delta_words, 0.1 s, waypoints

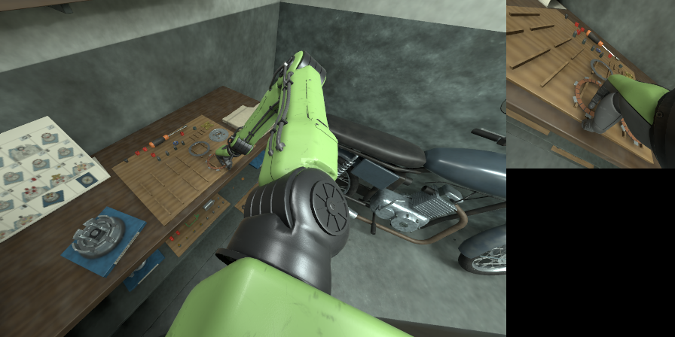R -130 622 503, 0 100 1, -78 0 63, 15, tips 15 26 125, 15 68 126, 6 43 74, -10 40 66. Base. Head -66 52. Camera 647, 0 79 61, 100 0 0

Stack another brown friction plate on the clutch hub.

R right 1 up 1 tipaway 0 close 1t500503500i500497500m500501500r500500500 B500500500 E502500
